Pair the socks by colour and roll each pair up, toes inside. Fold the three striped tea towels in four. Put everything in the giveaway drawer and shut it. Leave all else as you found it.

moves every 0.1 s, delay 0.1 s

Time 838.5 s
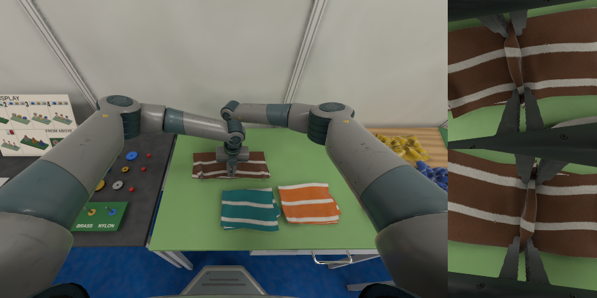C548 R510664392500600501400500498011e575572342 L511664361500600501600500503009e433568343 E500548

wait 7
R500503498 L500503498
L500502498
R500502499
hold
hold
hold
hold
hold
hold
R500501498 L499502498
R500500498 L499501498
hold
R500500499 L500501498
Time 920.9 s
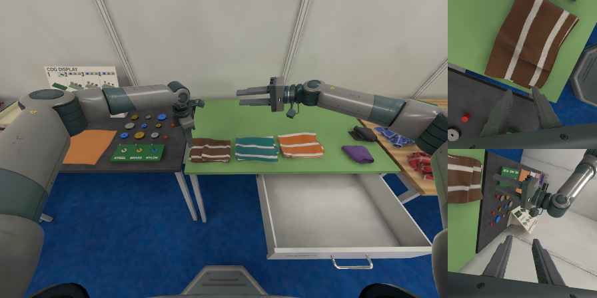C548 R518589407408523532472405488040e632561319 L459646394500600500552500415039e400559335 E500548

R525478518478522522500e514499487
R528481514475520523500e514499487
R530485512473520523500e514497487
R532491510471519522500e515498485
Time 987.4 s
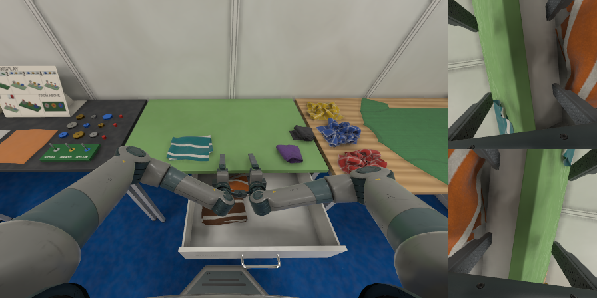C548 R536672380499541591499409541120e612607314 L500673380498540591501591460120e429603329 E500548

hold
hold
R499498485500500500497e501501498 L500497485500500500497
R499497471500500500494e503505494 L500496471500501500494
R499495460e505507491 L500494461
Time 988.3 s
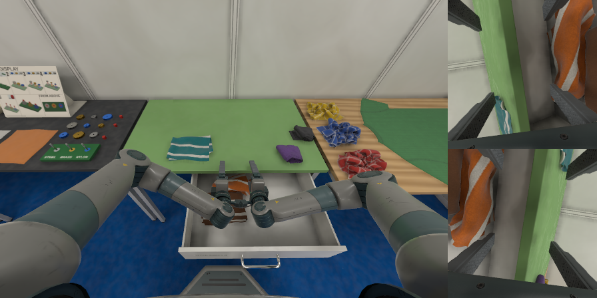C548 R536671366498541591499409541102e614610311 L500671366499541591501591459102e428607328 E500548

R504489469488500500493 L496488470488500500493e492493503
R507487471483500500500 L492486471483500500500e485487505
R508484471481500500492 L489484472481500500492
R511481474480500500500 L486482473480500500500
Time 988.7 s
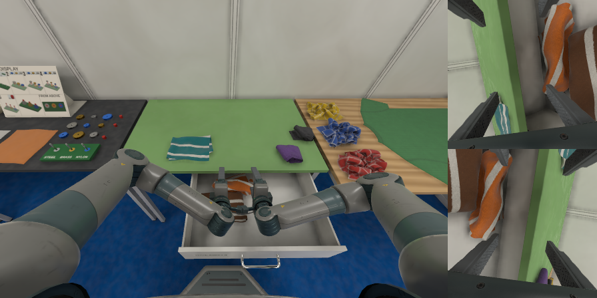C548 R537667357498552585499415552087e619606311 L499667356499552585501585448087e425603329 E500548

R513479476480500500493 L484480476480500500493
R515478480479500500500 L483478480480500500500
R515478483479500500495 L481479484480500500495
R517478488480500499500e520460506 L480479488480500500500
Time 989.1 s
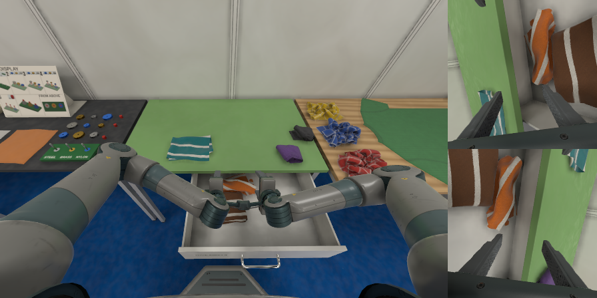C548 R542661350498570572499428570075e626597312 L494661349499570571501571430075e416597330 E500548

R518479491480500499495e520458505 L479479491480500500495
R520479493480500499500e522457502 L477478494480500500500
R523478494480500500495e523455498 L476478494480500500495
R526477495480500500500 L473478495481500500500
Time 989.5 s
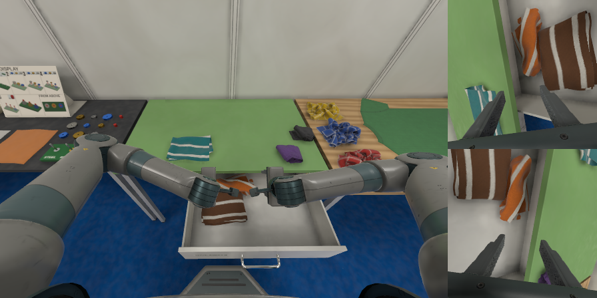C548 R548655347499584554498446584065e633583312 L487654346499584554501554416065e405587331 E500548

R528477495480501500495 L472478495481500500495
R530476495480501500500 L470477495481500500500
R529477495481500500500 L470477495481500499500
R521482497486500500500 L478482496486500499500
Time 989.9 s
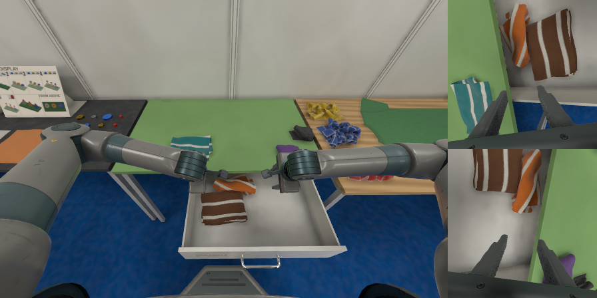C548 R556649346500593538498462593060e639573310 L480649345499593538501538407060e397579329 E500548

L487490497
R504496498
hold
hold
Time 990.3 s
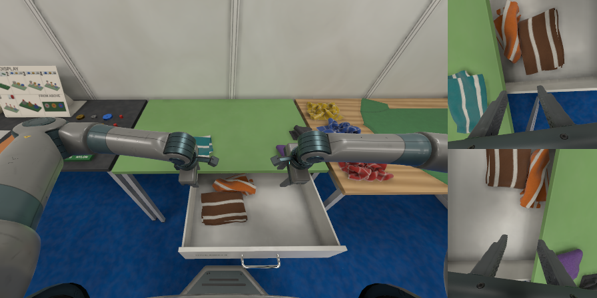C548 R561644346500597526498474597060e643567308 L474644344500597526501526403060e390574327 E500548

R500499499
B501501500
B505508500
B513518500
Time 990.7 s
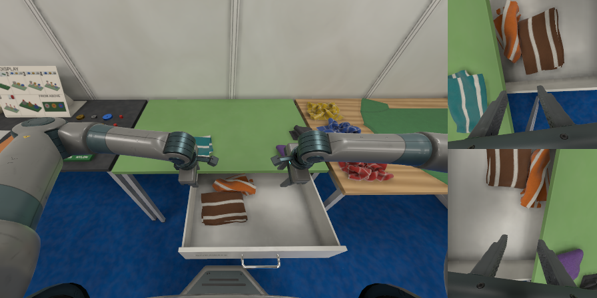C548 R561644345500597526498474597060e643567308 L474644344500597526501526403060e389574327 E500548

B517525500
B515521500
L498500500 B508511500
hold
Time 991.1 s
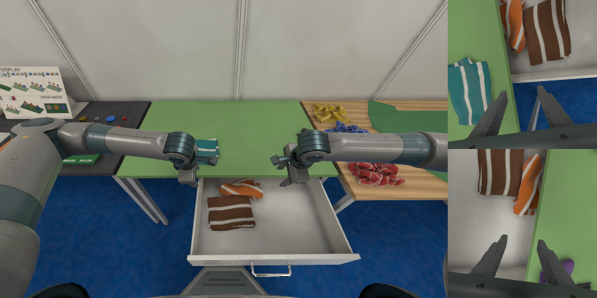C548 R562644345500597525498475597060e645567306 L475645344501597526502525403060e392574325 E500548

hold
hold
hold
hold
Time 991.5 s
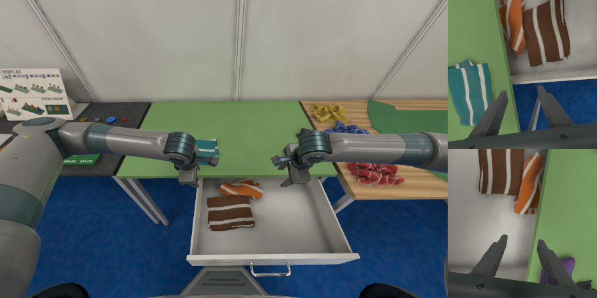C548 R561644346499597526498474597060e642567308 L474644344500596526501526404060e389574328 E500548

hold
hold
hold
hold
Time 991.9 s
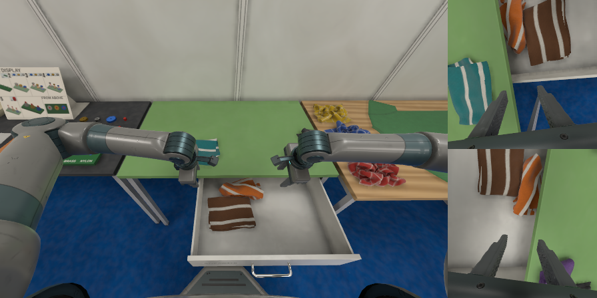C548 R562644345500597526498474597060e643567307 L474644344500597526501526403060e390574327 E500548

hold
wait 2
L500499500500499500500
L502498508498494499500
L504497517496488498497
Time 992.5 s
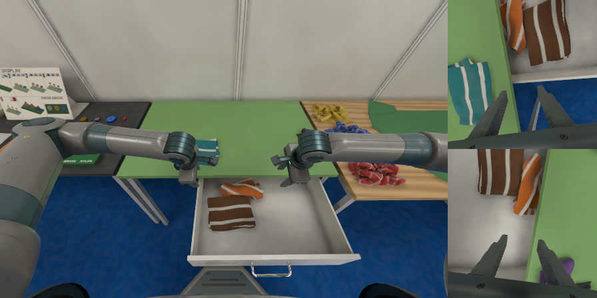C548 R562644345500597526498474597060e643567307 L474644344500597526502526403060e390574327 E500548

L506497524495483498500
L506497526494481498500
L507497527494480497500
L507497526494480497497
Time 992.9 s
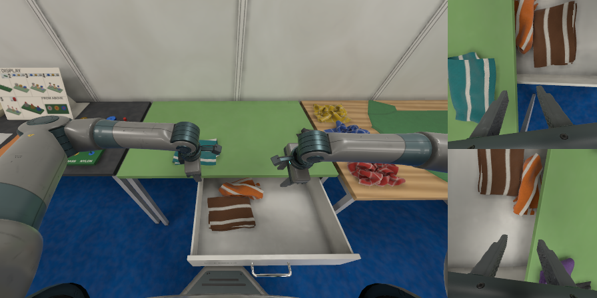C548 R562644345500597526498474597060e643567307 L476644351498598520519520404057e394574329 E500548

L507497526494479497500
L507498525494480497500
L507498524494480497500
L507499523494480497497
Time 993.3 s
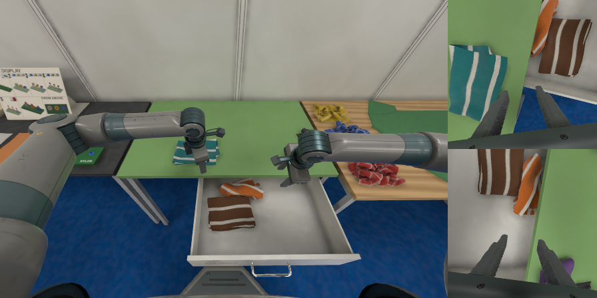C548 R562644345500597526498474597060e643567307 L479643360498599512541512410054e398574332 E500548

L507499523494480498500
L507499522494480498500
L507499522494480498500
L507499521495480497500
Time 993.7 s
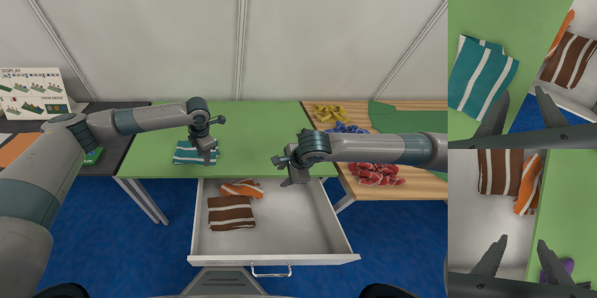C548 R562644345500597526498474597060e643567307 L481643368498600504560505420051e404575334 E500548

L507500521496480498500
L507500521498480498496
L507501521500479499500e517500506
L507503520501480500500
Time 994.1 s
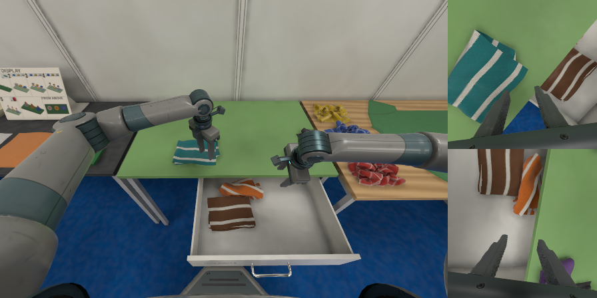C548 R562644345500597526498474597060e643567307 L483643375500600499577500436047e409576335 E500548

L507504520501480500500
L506506520501480500500
L506507519501480500500
L506508519501480500497
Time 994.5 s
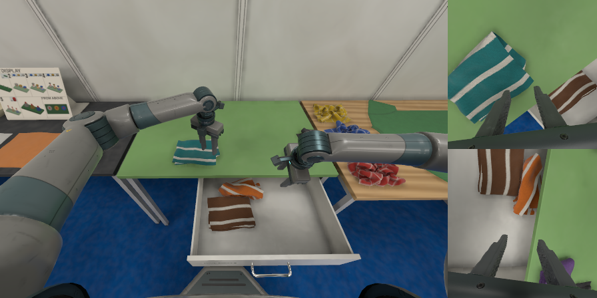C548 R562644345500597526498474597060e643567307 L486645380500600500588500452047e413576337 E500548

L506509518500480500500
L506510518500480500500
L506511517500480500500
L506511516501480500500
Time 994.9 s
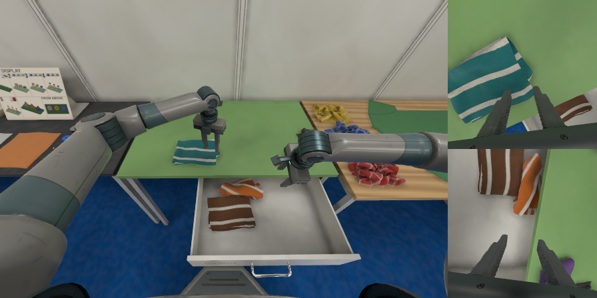C548 R562644345500597526498474597060e643567307 L488648387500600499597500475044e420579338 E500548

L506512515501479500500
L505512514501480499497
L503508510501486499500
L502504505
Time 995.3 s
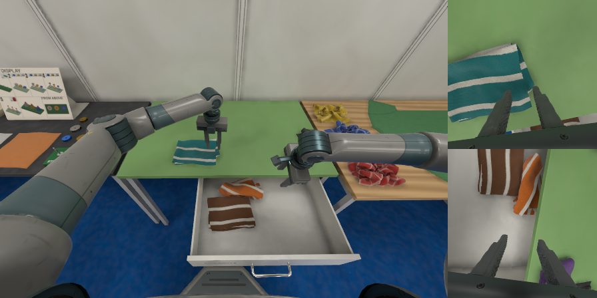C548 R561644345500597526498474597060e643567307 L490652392499600499600500495041e424580338 E500548

hold
hold
hold
hold
hold
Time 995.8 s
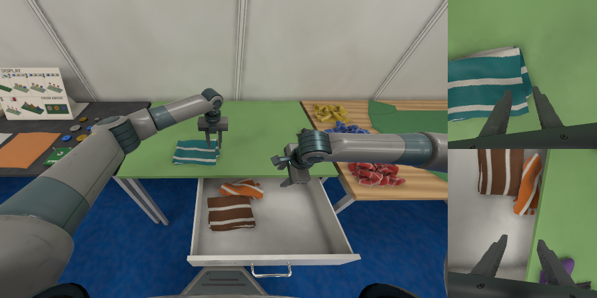C548 R561644345500597526498474597060e643567307 L490653394500600500600500502041e425581338 E500548

L499504502500500502500
L498508506500500503500
L499511508500500504500
L499512509500500504497
L499512508500500504500
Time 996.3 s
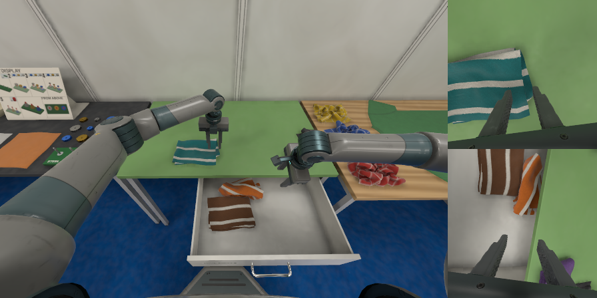C548 R561644345500597526498474597060e643567307 L490656396497600500600503502041e430582339 E500548

L498511507500500504500
L498510505501500504500e517499502
L498509504501500503500
L499508502501500502500
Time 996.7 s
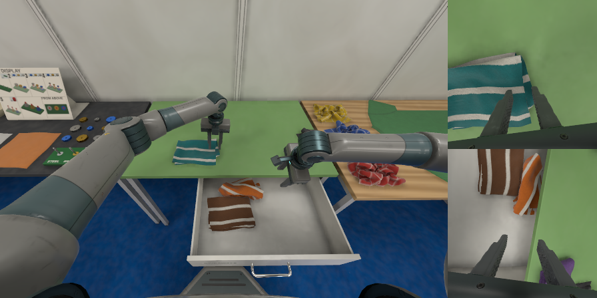C548 R561644345500597526498474597060e643567307 L490660398493600499600507502038e434582339 E500548

L499508500
L499507499
L499507499
L499506499
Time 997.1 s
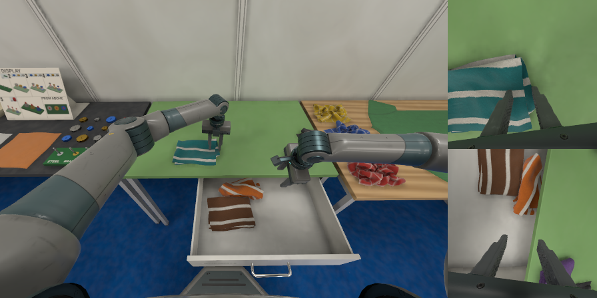C548 R561645345500597526498474597060e643567307 L490662399491600500600509502038e436583339 E500548

L499505499
L499504499
L499504499
hold
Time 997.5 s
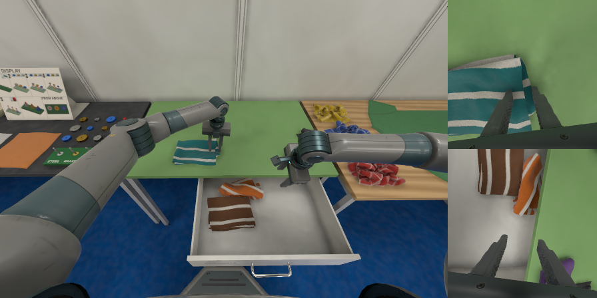C548 R561645345500597526498474597060e643567307 L490664399491600500600509502038e436584339 E500548

L499501499500500500500
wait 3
L499500499
L499502499
hold
L499503499
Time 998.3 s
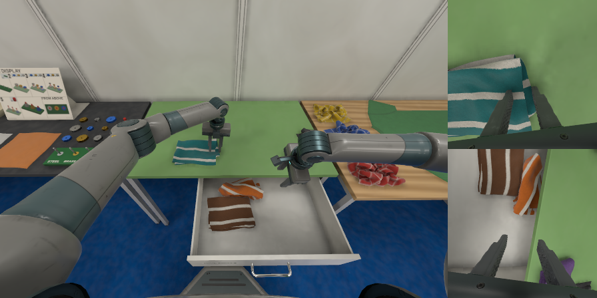C548 R561644345500597526498474597060e643567308 L490665399491600500600509502038e436584339 E500548

L499503499500500501493
L497502499
L496502499500500502495
L495502499500500503500
L494502498500500504494
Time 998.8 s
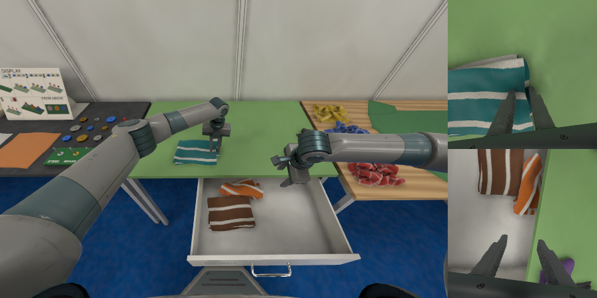C548 R561645345500597526498474597060e643567307 L489665399490600500600510502027e437584339 E500548

L494502498500500505500
L494502498500500505494
L493502499500500505500
L493502499500500504494
